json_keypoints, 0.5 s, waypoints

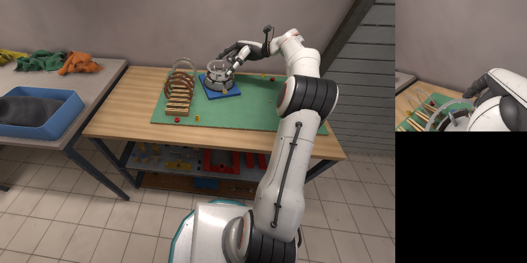R 786 103 897, -24 76 -61, 95 31 1, 90, tips 21 -9 177, 22 140 178, 9 64 89, -14 61 80, -31 59 72. Base. Head 5 52. Camera 17 163 1313, 62 6 -78, 9 -100 0
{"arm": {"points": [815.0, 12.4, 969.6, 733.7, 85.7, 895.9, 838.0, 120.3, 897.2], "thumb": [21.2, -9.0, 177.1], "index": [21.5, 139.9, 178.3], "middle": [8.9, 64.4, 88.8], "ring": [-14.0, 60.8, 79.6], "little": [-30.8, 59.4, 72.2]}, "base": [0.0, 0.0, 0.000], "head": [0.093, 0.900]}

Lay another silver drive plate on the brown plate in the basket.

{"arm": {"points": [818.8, 7.7, 955.1, 742.7, 85.9, 886.0, 833.4, 116.6, 887.1], "thumb": [21.3, 6.1, 180.1], "index": [22.2, 124.8, 181.1], "middle": [8.9, 63.2, 90.0], "ring": [-14.2, 61.0, 79.1], "little": [-30.2, 59.5, 72.3]}, "base": [0.1, -0.6, 0.000]}
